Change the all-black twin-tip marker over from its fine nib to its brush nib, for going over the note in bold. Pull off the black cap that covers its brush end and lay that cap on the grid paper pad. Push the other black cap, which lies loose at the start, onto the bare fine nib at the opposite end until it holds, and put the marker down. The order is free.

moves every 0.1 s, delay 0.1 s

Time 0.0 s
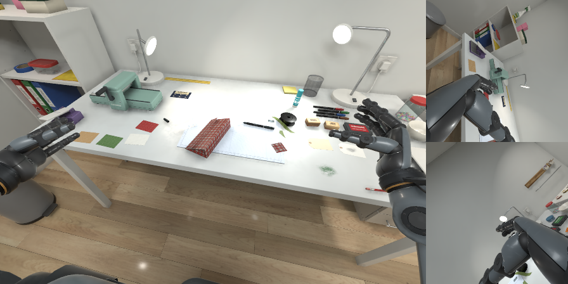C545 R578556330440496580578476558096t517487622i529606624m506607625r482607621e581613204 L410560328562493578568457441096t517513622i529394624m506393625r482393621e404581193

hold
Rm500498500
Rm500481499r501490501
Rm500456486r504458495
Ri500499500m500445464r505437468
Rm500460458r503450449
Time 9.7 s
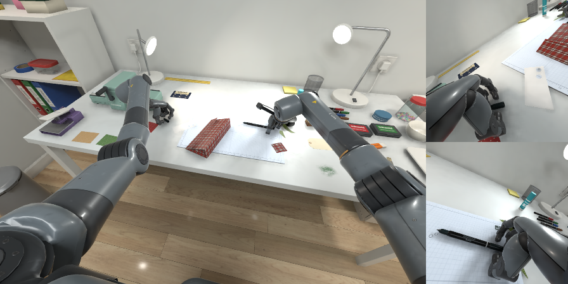C545 R562623401484598508553502585013t517526607i526567609m506544575r487540567e583571290 L442626415517598488454498411013t517474607i526433609m506456575r487459567e445576316

L500504503
Ri500501500 L500505503
R500500500 L500500500
hold
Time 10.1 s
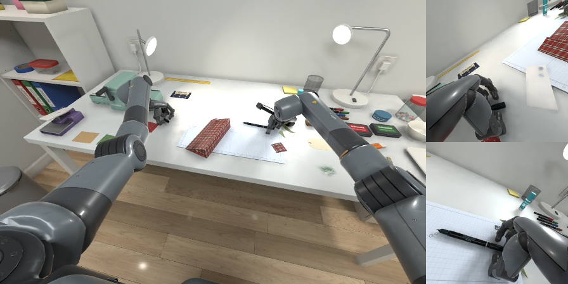C545 R562623401484598508553502585014t517526607i526567609m506544575r487540567e583571290 L442627416517598489454498411013t517474607i526433609m506456575r487459567e444575317

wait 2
Lt500500501
hold
Rt500501500i500498500 Lt500499501i500501501
R500499500t500505500i500495500 L500500499t500495500i500505500
L500499499
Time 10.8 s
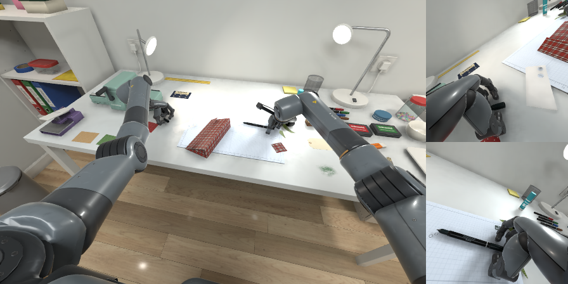C545 R562623401484598508553502585010t517528607i526564609m506544575r487540567e583571290 L442627415517598489454498411009t517472608i526436609m506456575r487459567e444575317

R500499500i500495500 Li500505500
R500499500i500495500 Li500505500
Rt500501500i500495500 Lt500499500i500505500
Rt500502501i500495500 Lt500498500i500505500
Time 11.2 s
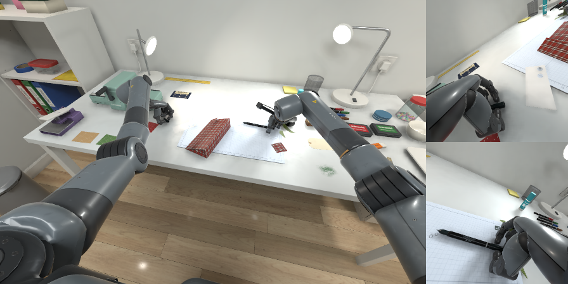C545 R562623401484598508553502585004t517531607i525558609m506544575r487540567e583570290 L442626415517598489454498411003t518469608i525442609m506456575r487459567e444576317

Rt500502500i500495500 Lt500497500i500505500
Rt500504500i500495500 Lt500499500i500501500
Rt500500499i500499499 Lt500499499i500502498
Rt500503498i500498497m500500499r500500498 Lt501497498i500504497m500500497r500500497
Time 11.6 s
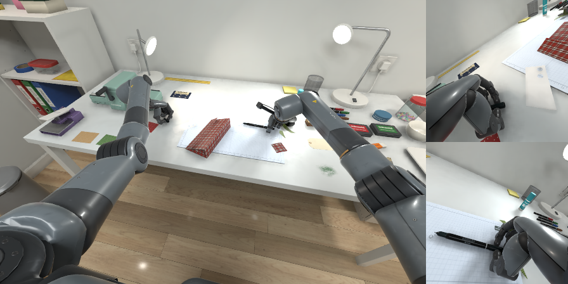C545 R562623401484598508553502585002t517532608i525555609m506544575r487540567e583570290 L442626415517598489454498411002t517468608i525444609m506456575r487459567e444576317

Rt501505497i500496496m500500497r500500497 Lt501495497i500505496
Ri500496498r500500497 L500500500i500504498m500500497r500500497
Rt501506498i499494498m500500497r500500497 Lt501494498i500505498m500500497r500500497
Rt501507498i499493497m500500497r500500497 Lm500500497r500500497
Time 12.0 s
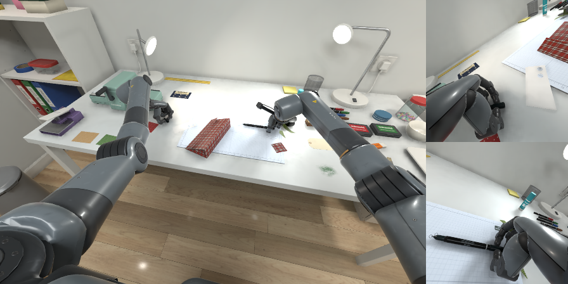C545 R562623401484598508553502585000t517533607i525555609m506544571r487540563e583570290 L442626415517598489454498411000t517467607i525445608m506456570r487459562e444576317

Rt501505498i500495497m500500497r500500497 Lm500500497r500500497
Rm500500497r500500497 Li500506497m500500497r500500497
Rm500500497r500500497
Rm500500497 Lt501494498i500506498m500500497r500499497
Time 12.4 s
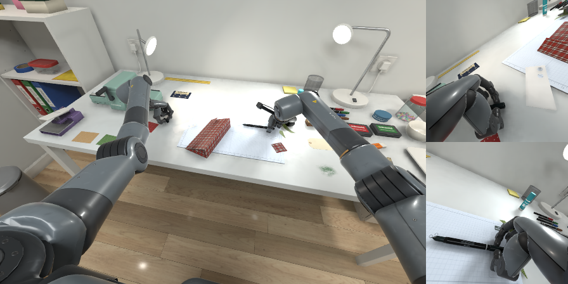C545 R562623401484598508553502585000t517533607i525555609m506544568r487540560e583570290 L442626416517598489454498411000t517467607i525445608m506456567r487459559e444576317

Rm500500497r500501498
Lm500500497
Rm500501498r500501499 Lm500499498r500499499e496503499
Le489507497
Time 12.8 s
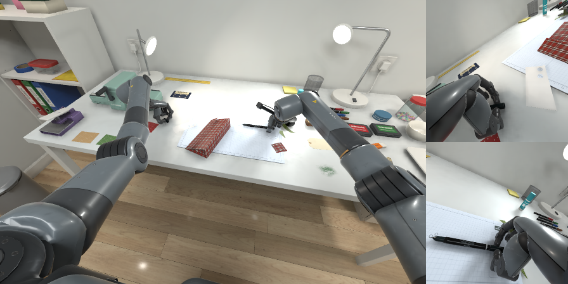C545 R562623401484598508553502585000t517533607i525555609m506544565r487541558e583570290 L442626416517598489454498411000t517467607i525445609m506455564r487458557e444576316

Ri500494497r500501499 Le485509495
Le484507495
L501501500e483505495
Le482504496
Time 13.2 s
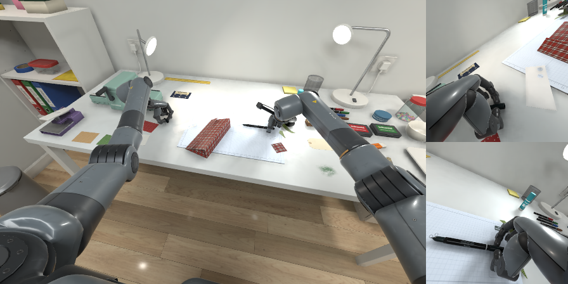C545 R562623401484598508553502585000t517533607i525555609m506545564r486542557e583570290 L442626416517598489454498411000t517467607i525446609m506455563r486458556e437579314

Le481502496
Le481500496
Le481498497
L501501499e480497497
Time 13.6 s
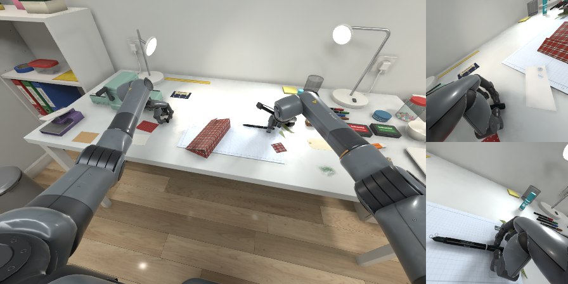C545 R562623401484598508553502585000t517533607i525555609m506545564r486542557e583571290 L442626416517598489454498411000t516467607i525446609m506455563r486458556e429579313

L501502499e480494498
L500502500500501499500e483490499
Le485488500
L500502500e486488500
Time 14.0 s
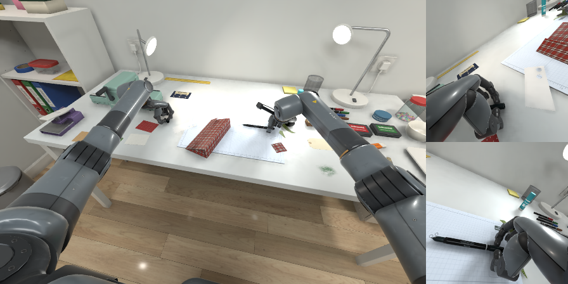C545 R562623401484598508553502585000t517533607i525555609m506545564r486542557e583570290 L442626416517598489453498412000t516467607i525446609m506455563r486458556e421575312

Le487487500
L500502499e487485501
Le489485501
R500499500 L499501500e493485502
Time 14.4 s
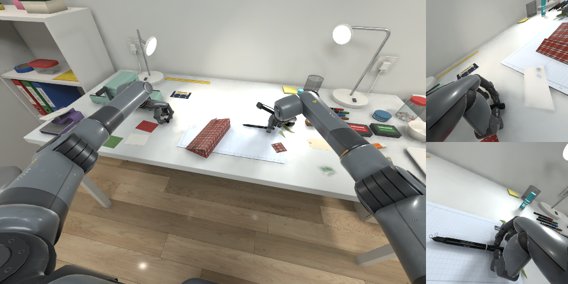C545 R562623401484598508553502585000t517533607i525555609m506545564r486542557e583570290 L442626416517598489453498412000t516467607i525446609m506455563r486458556e415568312

R500496500 L499494500500499500500e492488501
R500491500501500500500 L499484500501498499500
R500485500502500500500 L500471500504497495500
R500480499503500500500 L500461499507494493500
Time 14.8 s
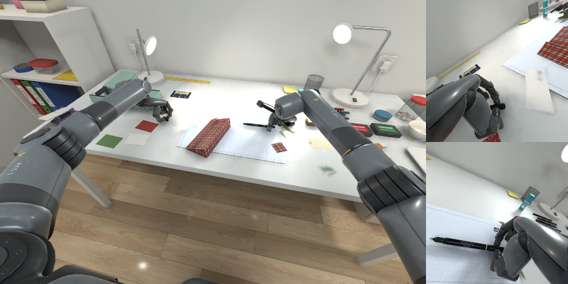C545 R562619401484598509553500585000t517533607i525554609m506545564r486542557e585570289 L442619415521598492456501410000t516467607i525446609m506455563r486458556e409564310

R499475499504500500500 L503456496510492491500
R500472499505500500500 L509456492511491490500
R499469498507500500500 L519461487511491490500
R498468495507500500500 L529468483512491490500
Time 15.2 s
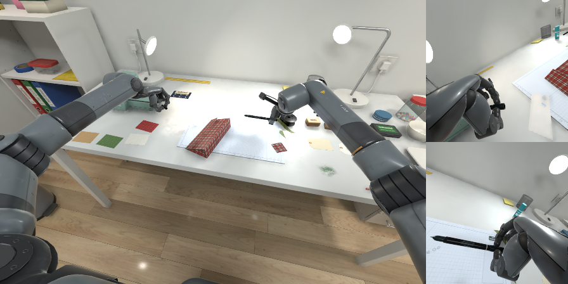C545 R562607401484597517553493585000t517533607i525554609m506545564r486542557e590567287 L446601413533594510470521407000t516467607i525446609m506455563r486458556e395561300

R496469492507500500500 L536474480512491491500
R493470489507500500500e513500491 L539478479512491491500
R490473485506501500500 L542480478513491491500
R488476482506501500500t502506498i499494496 L542480478514491492500
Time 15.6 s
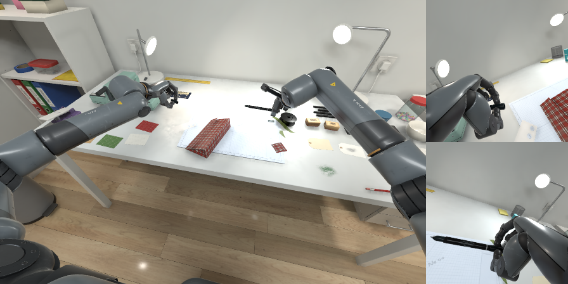C545 R559593396485595528553484583000t517533607i525554609m506545564r486542557e597566283 L463590404541585532487541410000t516467607i525446609m506455563r486458556e390567291

R487477480507500499500t502507498i499493495 L540479479514491492500
R486477478507500499500t502509497i499491494 L540479479514491493500
R486479477506500500500t502510496i499490493 L539479479515490494500
R486480479506500500500t503512495i499489492 L539479479515490494500
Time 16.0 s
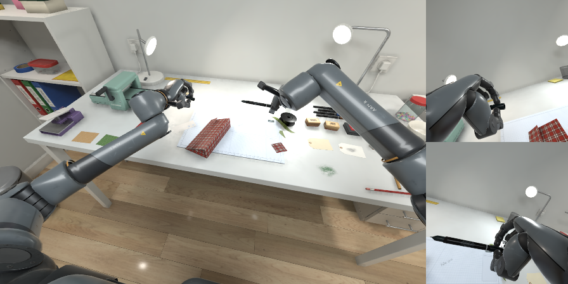C545 R553583387486591538553475581000t517533607i525554609m506545564r486542557e602565279 L480581396543572555504559420000t516467607i525446609m506455563r486458556e401590288

R487481481505500500500t503513494i499488491 L539481480515490494500t503494498i499506496e544540496
R489483483505500500500 L539484481514490495500e545532497
R491486486504500500500 L538488484513491496500e543525498
R492489488503500500500 L535492488510493497500
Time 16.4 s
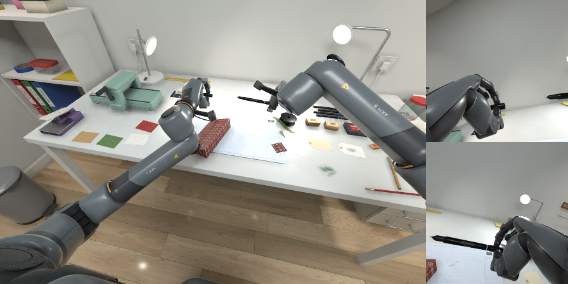C545 R548576379486588545554468578000t517533607i525554609m506545564r486542557e605564276 L497573388539555574519573435000t517467607i525446609m506455563r486458556e419604286

R494491491 L528497493507496499500
R496493494 L519500496504498500500
R497496497 L510501498
hold
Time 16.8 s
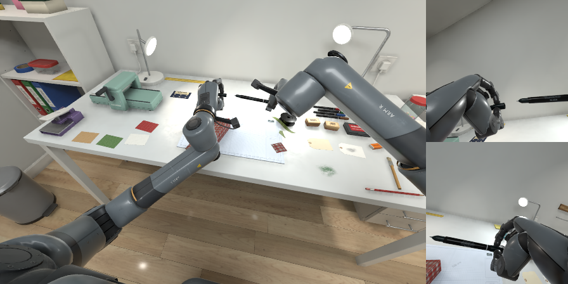C545 R546573376486587547554467578000t517533607i525554609m506545564r486542557e605564276 L505572386536550579523577441000t517467607i525446609m506455563r486458556e428607287

hold
hold
L502498499500499502500
L504496497501498504500
L507495496501497506500
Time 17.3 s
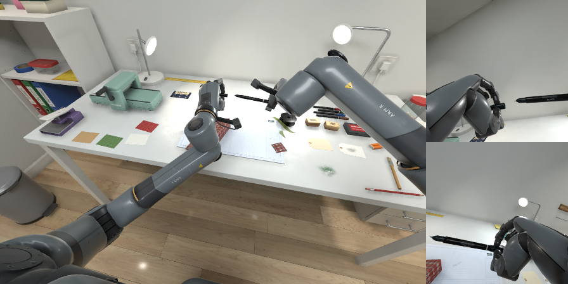C545 R546573376486587546554467578000t517533607i525554609m506545564r486542557e605563276 L506572385534550580522578441000t517467607i525446609m506455563r486458556e429607287

L508495496501497507500
L507496497501498505500
L506498499
L504500500500500501500
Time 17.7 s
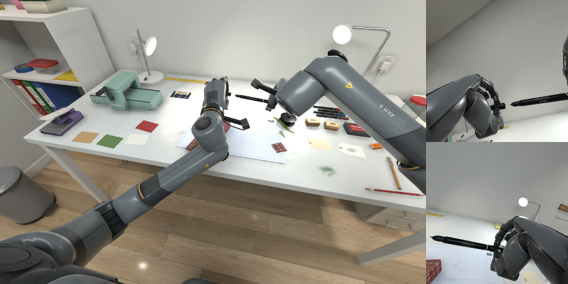C545 R546573376486587546554467578000t517533607i525554609m506545564r486542557e605564276 L509570384527551581518580443000t517467607i525446609m506455563r486458556e431606290

L501500500
hold
hold
L500500499
L502500499
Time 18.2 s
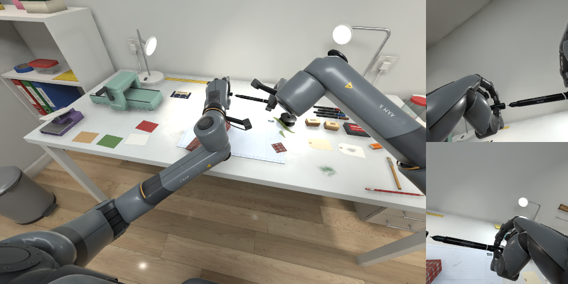C545 R546573376486587546553467578000t517533607i525554609m506545564r486542557e605564276 L509570384527552581517580443000t517467607i525446609m506455563r486458556e432606290

L504501498
L505501498
L504501499
L504500499
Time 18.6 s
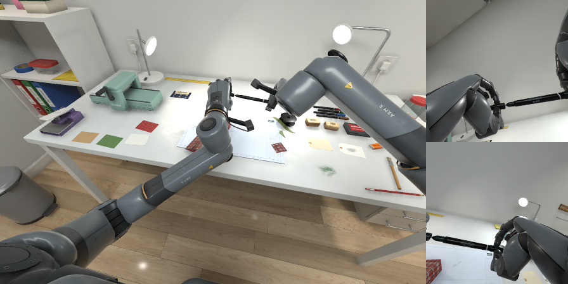C545 R546573376486587546554467578000t517533607i525554609m506545564r486542557e605564276 L511570383527552581517581443000t517467607i525446609m506455563r486458556e433606290

L503500499
L502501499
L502502500
L502500500
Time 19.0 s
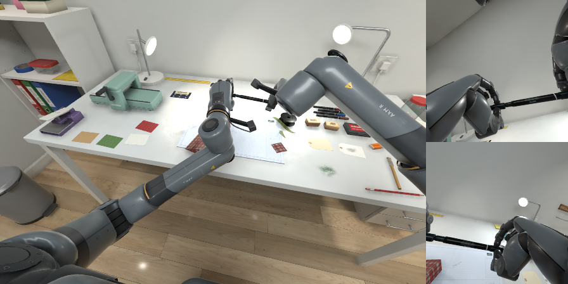C545 R546573376486587546554467578000t517533607i525554609m506545564r486542557e605564276 L513571383527552581517580443000t517467607i525446609m506455563r486458556e434606290

L502497499
L501498498
L500501498
L501501501
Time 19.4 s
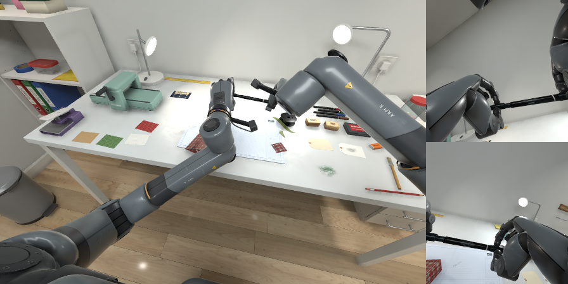C545 R546573376486587546553467578000t517533607i525554609m506545564r486542557e605564276 L513571383527552581517580443000t517467607i525446609m506455563r486458556e434606290

L501499503
Rt504511496i499489493 L501499500e499498503
L501500497
Rt504511495 L501501499
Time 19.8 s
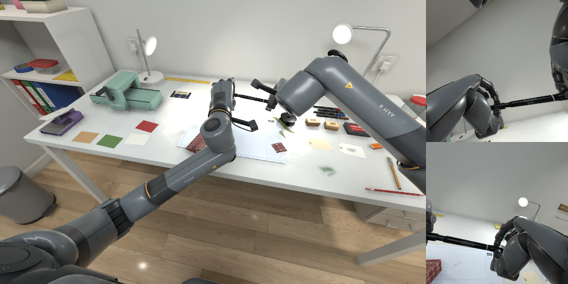C545 R546573376486588546554467578000t517534608i525555609m506545564r486542557e605563276 L513570383527552581517581443000t517467607i525446609m506455563r486458556e434606291

Ri499489492 L501501502
Rt503506497i499492495m500500499r500501499 L501501501
Rt503505498i500494496 L501500499
L502499498
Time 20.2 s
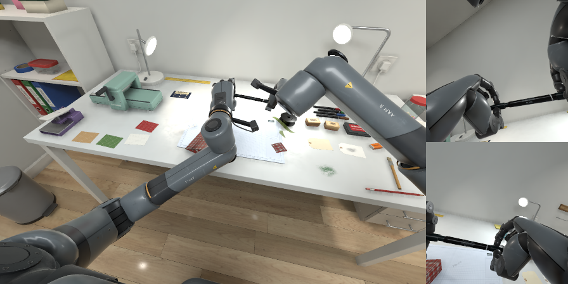C545 R546573376486588546553467578000t517533607i525555609m506545563r486543556e605563276 L514571383527552581517580443000t517467607i525446609m506455563r486458556e434606291

L503499499
L503500500
L503500500
L502500499
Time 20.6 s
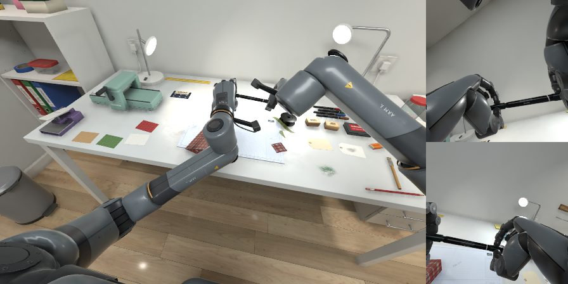C545 R546573376486587546553467578000t517533608i525555609m506545563r486543556e605563276 L515571383527552581517580443000t517467607i525446609m506455563r486458556e436606291

L501500499
hold
Rt502506497i499493495r500500501
Rt503509496i500491493 Lt502492497
Rt503507497i500492494 L501500500t502490496i499508495
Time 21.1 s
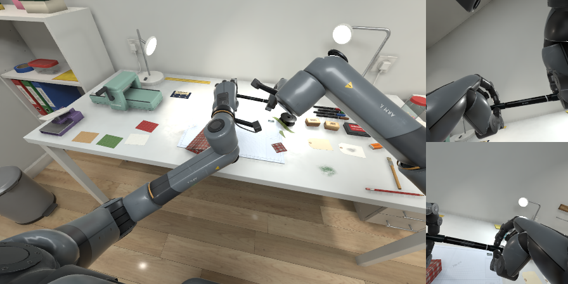C545 R546573376486587546553467578000t517533607i525554609m506545563r486543556e605563276 L516571383527552581517580443000t517467607i525446609m506455563r486458556e436606291

Rt502505498i499494496 L502500500
Rt502507497i499493495 L502500499t502489495i499510494
Rt502505498i499494496 L502500499
L503500499
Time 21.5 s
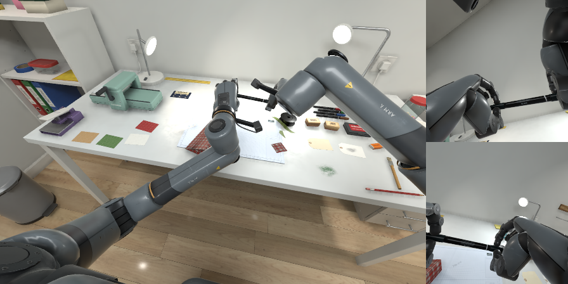C545 R546573376486587546553467578000t517533607i525554609m506545563r486543557e605563276 L516571383527552581517580443000t517466607i525446609m506455563r486458556e436606291

L503500499
Rt503507497i500493495 L503501499
Rt503508497i499492495 L504501499
Rt503509496i499490493 L504500499
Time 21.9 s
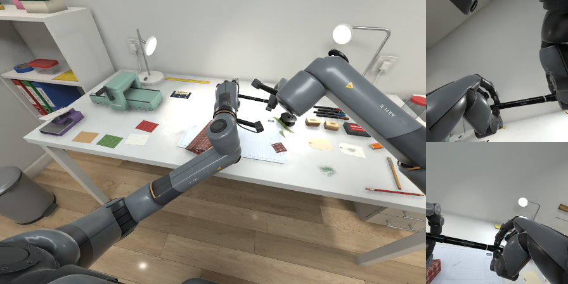C545 R547573376486588546554467578000t517533607i525555609m506545563r486543557e606563276 L517571383527552581517581443000t516466607i525445609m506455563r486458556e437606291

Rt503511495i499489492 L505500499
Rt503512495i499488492 L505501499
R500500500500500500500t504512494i499487491 L499500500
hold
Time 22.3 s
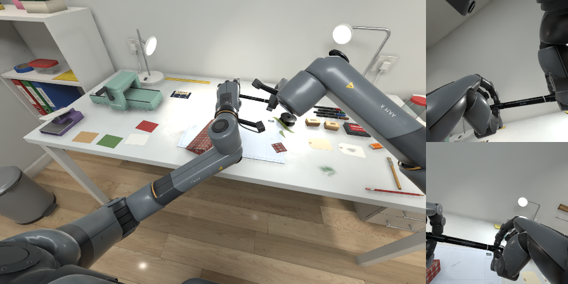C545 R547573376486588546554467578000t517534607i525555609m506545563r486543557e606563276 L518571383527552581517580443000t515465607i525445609m506455563r486458556e437606291

hold
Lt504490496
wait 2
L499500499
L498500499
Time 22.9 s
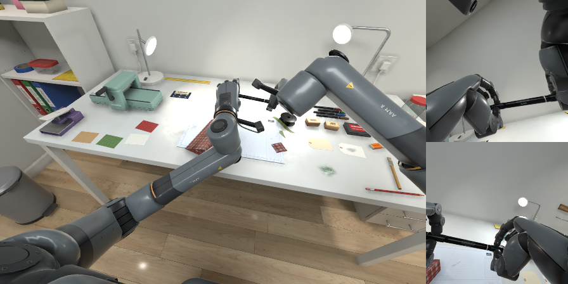C545 R547573376486588546554467578000t517534607i525554609m506545563r486543557e606563276 L517571383527552581517580443000t516465607i525445609m506455563r486458556e437606291

L497500500
hold
R500500500 L501500500
hold
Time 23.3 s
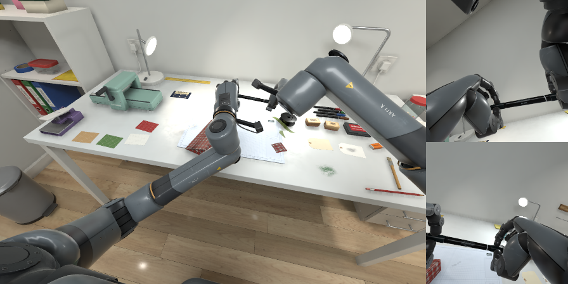C545 R547573376486588546554467578000t517534607i525554609m506545563r486543557e606563276 L517571383527552581517580443000t517466607i525445609m506455563r486458556e437606291

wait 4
Lt503494497i500507496
Lt501499499i500502499
Lt500501500i500499500
Lt500501500i500498500
Lt500502500i500498500
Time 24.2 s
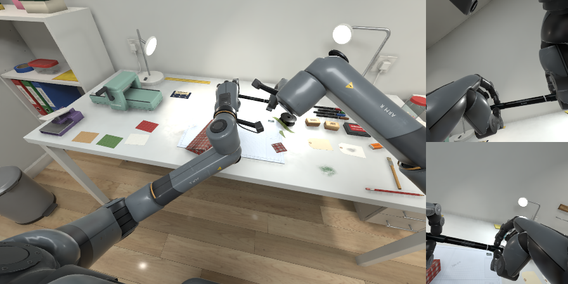C545 R547573376486588546554467578000t517534607i525554609m506545563r486543557e606563276 L517571383527552581517580443001t516467608i525444610m506455563r486458556e437606291

Lt500503500i500498500
Rt504508497i500491494r500500499 Lt500507500i501492500m500501503r500501502
Rt503505498i499494496 Lt501505500m500500506r500501505
Lt501502500m500500506r500500506
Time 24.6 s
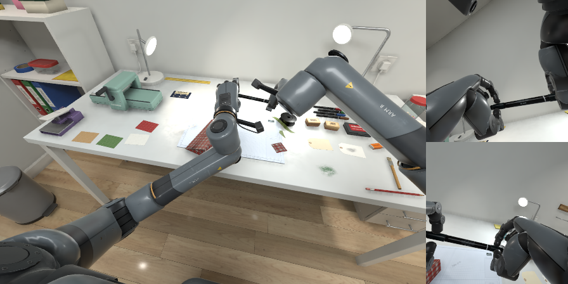C545 R547573376486588546554467578000t517533607i525554609m506545563r486543556e606563276 L517571383527552581517580443008t517472607i525438610m506455565r487458558e437606291

Lm500500506r500501506
Lm500501505r500501505
Lm500501504
Lr500500502
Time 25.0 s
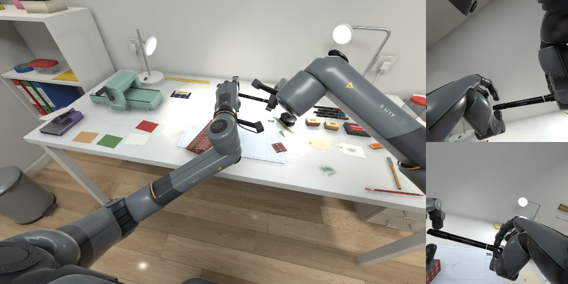C545 R547573376486588546554467578000t518533607i525554609m506545563r486543556e606563276 L517571383527552581517580443010t517472607i526435610m506456573r487459565e437606291

Lr500500501
Lm500500501
L502500499
L506500499
L512501498
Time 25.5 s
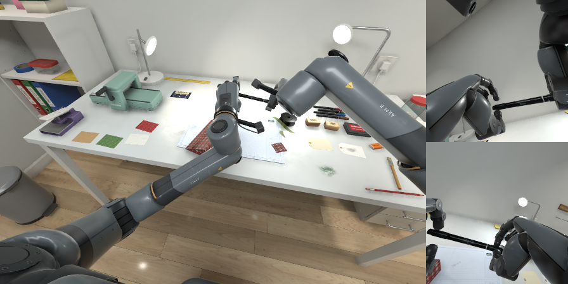C545 R547573376486588546554467578000t518533607i525554609m506545563r486543556e606563276 L519571382527552581517580443010t517472607i526435610m506456575r487460566e438606291

L515502497
L516501497
L515501497
L511501498
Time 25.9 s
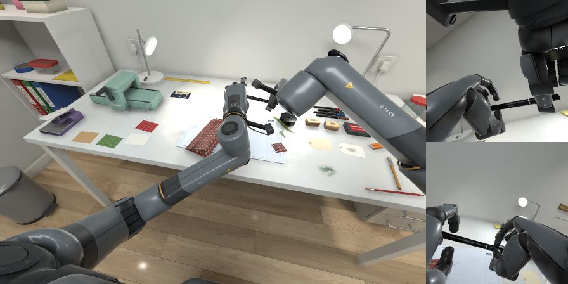C545 R547573376486588546554467578000t518533607i525554609m506545563r486543556e606563276 L526572381527552581517580443010t517472607i526435610m506456575r487460566e443606292

L507501499
hold
hold
L501501502500504499500
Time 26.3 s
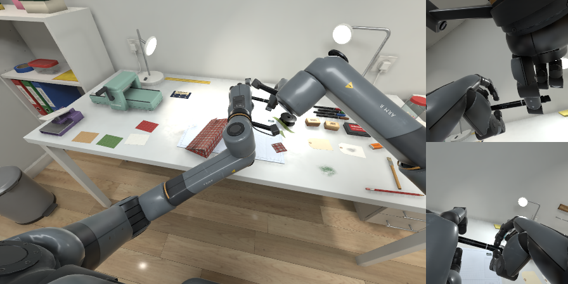C545 R547573376486588546554467578000t518533607i525554609m506545563r486543556e606563276 L527572381527552581517580443010t517472607i526435610m506456575r487460566e445606292

L502502504500507498500
L501502505500508498500
L501501505500508498500
L501500503500505499500
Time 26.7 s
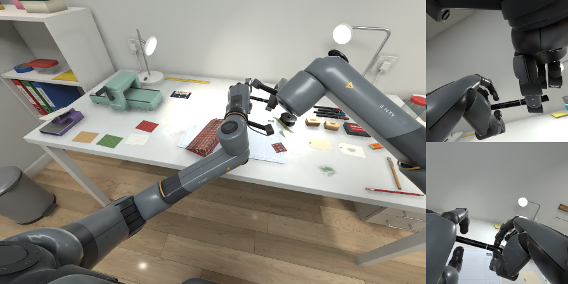C545 R547573376486588546554467578000t518533607i525554609m506545563r486543556e606563276 L528573383537551578513580442010t517472607i526435610m506456575r487460566e441605293

hold
hold
hold
Lt500495500i500506499
L500500499
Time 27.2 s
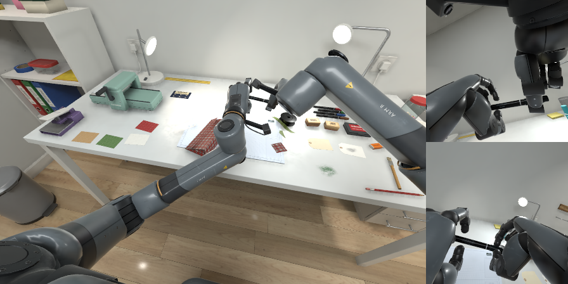C545 R547573376486588546554467578000t518533607i525554609m506545563r486543556e606563276 L528573383538551577512580441006t517470607i525438609m506456575r487460566e440605293

Li500505499
Li500505500
Li500504500
Lt500498500i500504500
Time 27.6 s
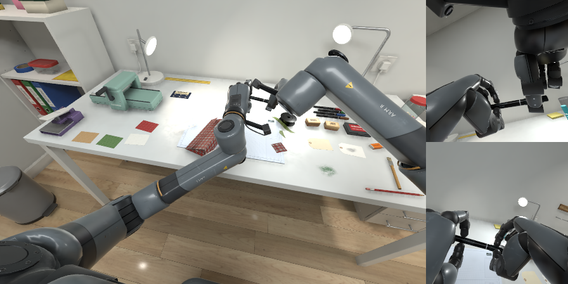C545 R547573376486588546554467578000t518533607i525554609m506545563r486543556e606563276 L528573383538551577512580441001t517467608i525444609m506456575r487460566e440605293

Lt500496500i500505500
Lt501497498i500503498m500500499
Lt501493496i499507495m500500497r500500497
Lt502489494i499510493
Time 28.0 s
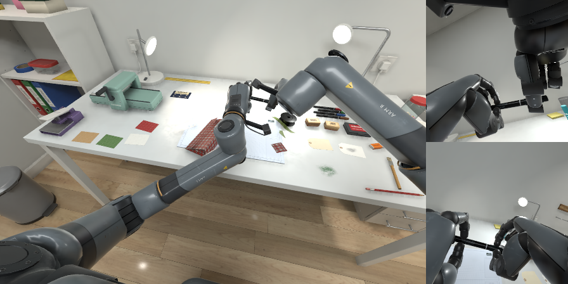C545 R547573376486588546554467578000t518533607i525554609m506545563r486543556e606563276 L528573383538551577512580441000t517466607i525446608m506456574r487459566e440605293

Li499509494m500500497r500500497
Lt502488495i499511494m500500497r500500497
Rt500505498 Lm500500497r500500497
Lm500500497r500500497
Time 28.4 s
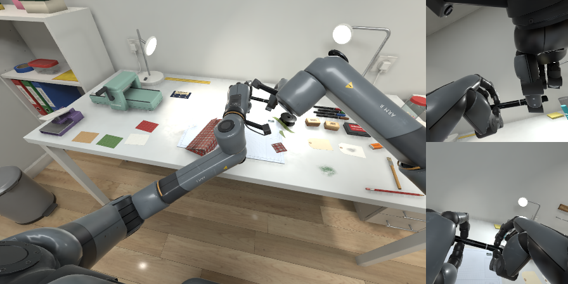C545 R547573376486588546554467578000t518533607i525554609m506545563r486543556e606563276 L528573383538551577512580441000t517465607i525446609m506456570r487459561e440605293

Li499511493m500500497r500500497
hold
Lm500500497r500499498
hold
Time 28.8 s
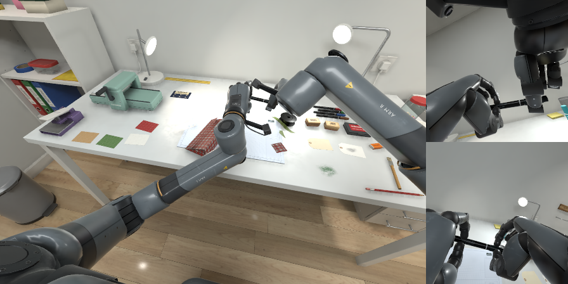C545 R547573376486588546554467578000t518533607i525554609m506545563r486543556e606563276 L528573383538551577512580441000t517465607i525446609m506456566r487459558e440605293

hold
Lm500499498r500499499
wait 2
R501500499
R502500499i499495497
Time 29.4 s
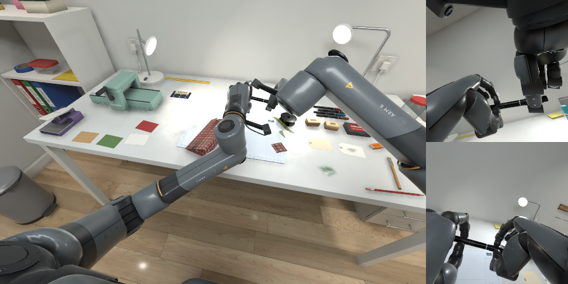C545 R547573376486588546554467578000t518533607i525554609m506545563r486543556e606563276 L528573383539551577512580441000t517465607i525446609m506455563r486458557e441605293

R504500499t500504499
R505500499t500505498 L499500500
R506500498t500507497i499493495
R507501498t500508497
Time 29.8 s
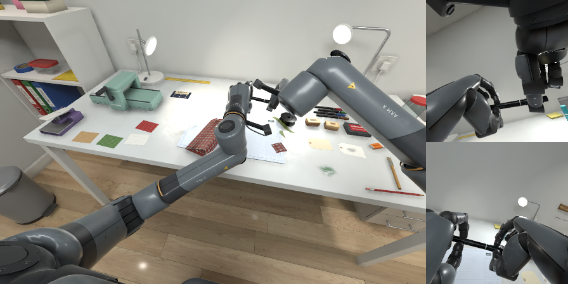C545 R549573376487588546554467578000t517533608i525554609m506545563r486543556e607563275 L528573383538551577512580441000t517465607i525446609m506455563r486458557e441605293

R507501498t501509496i500492494
R505500498t501507497i499493496
R503500499t501504498i500496497
hold
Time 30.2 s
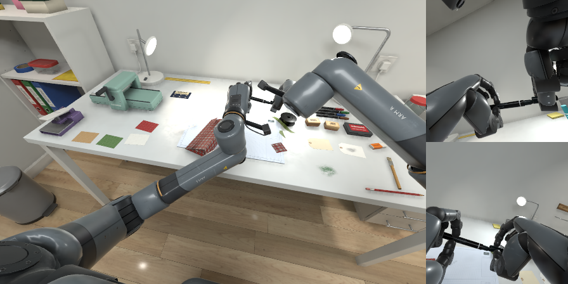C545 R550573375486588546554467578000t517533608i525554609m506545563r486543556e608563273 L528573383538551577512580441000t517465607i525446609m506455563r486458557e440605293

hold
R505500498
R510500497
R514501496
